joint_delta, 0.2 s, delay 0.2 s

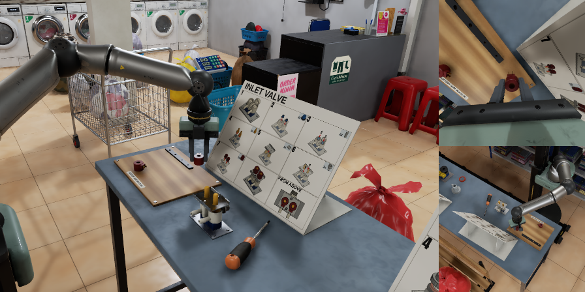R joints 52 66 -71 81 63 77 87, 51 -604 63, 0 0 -100, -54 -84 0, 29. Torso joints 514. Base. Camera -825 -73 582, 74 -51 -43, -56 -83 3

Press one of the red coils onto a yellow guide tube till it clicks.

R543429521552436473101472 B500500500
